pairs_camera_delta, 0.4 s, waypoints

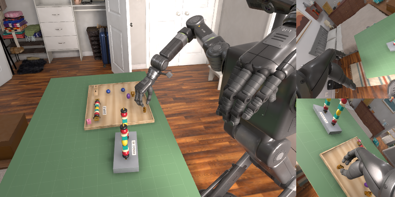R -18 24 1108, 0 86 51, -82 30 -50, 19, tips 15 30 125, 24 64 125, 6 64 125, -10 40 66, -22 39 59. L 182 9 386, 1 86 51, 90 -22 36, 96, tips 15 12 123, 21 -106 124, 4 -106 125, -13 -107 122, -28 -104 102. Base. Camera 643, 0 -86 -51

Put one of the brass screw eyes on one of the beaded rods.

R: position x=-1 y=+23 z=+10 rotation rx=+0.0 ry=-1.7 rz=-1.0 grip=-1 thumb thumb_x=+0 thumb_y=+0 thumb_z=+0 index index_x=+0 index_y=+0 index_z=+0 middle middle_x=+0 middle_y=+0 middle_z=+0 ring ring_x=+0 ring_y=+0 ring_z=-1 little little_x=+0 little_y=+1 little_z=+0 | L: position x=+0 y=+0 z=+0 rotation rx=+0.0 ry=+0.0 rz=-0.1 | base forward=+0 left=+0 turn_left=+0.0
